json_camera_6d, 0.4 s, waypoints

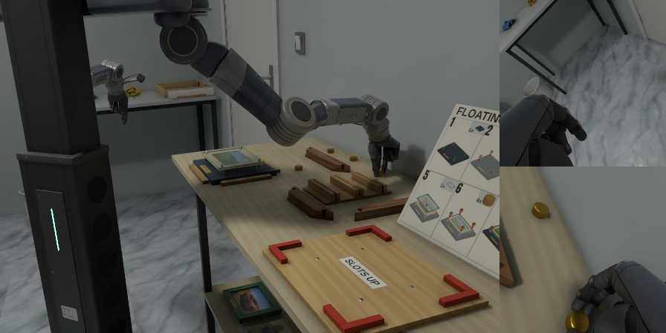R 388 12 1464, 5 96 28, 54 -26 80, 18, tips 16 31 124, 23 63 125, 7 64 126, -10 40 62, -21 39 55. L -503 -189 1955, 4 96 28, 17 27 -95, 25, tips 15 -19 125, 15 -75 126, 6 -43 74, -10 -40 66, -22 -39 60. Base. Camera 463, -5 -96 -28
{"right": {"position": [0.388, 0.012, 1.464], "rotation": [-0.838, -0.115, 0.534, 0.544, -0.263, 0.797], "gripper": 0.018, "thumb": [0.016, 0.031, 0.124], "index": [0.023, 0.063, 0.125], "middle": [0.007, 0.064, 0.126], "ring": [-0.010, 0.040, 0.062], "little": [-0.021, 0.039, 0.055]}, "left": {"position": [-0.503, -0.189, 1.955], "rotation": [0.985, -0.090, 0.149, 0.169, 0.273, -0.947], "gripper": 0.025, "thumb": [0.015, -0.019, 0.125], "index": [0.015, -0.075, 0.126], "middle": [0.006, -0.043, 0.074], "ring": [-0.010, -0.040, 0.066], "little": [-0.022, -0.039, 0.060]}, "base": [0.000, 0.000, 0.000]}

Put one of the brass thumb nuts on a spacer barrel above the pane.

{"right": {"position": [0.384, 0.000, 1.460], "rotation": [-0.852, -0.108, 0.513, 0.522, -0.265, 0.811], "gripper": 0.003, "thumb": [0.017, 0.050, 0.118], "index": [0.022, 0.054, 0.122], "middle": [0.006, 0.053, 0.122], "ring": [-0.010, 0.041, 0.057], "little": [-0.021, 0.039, 0.052]}, "left": {"position": [-0.503, -0.189, 1.955], "rotation": [0.985, -0.091, 0.149, 0.169, 0.272, -0.947], "gripper": 0.024, "thumb": [0.015, -0.020, 0.125], "index": [0.015, -0.075, 0.126], "middle": [0.006, -0.043, 0.074], "ring": [-0.010, -0.040, 0.066], "little": [-0.021, -0.039, 0.060]}, "base": [0.000, 0.000, 0.000]}
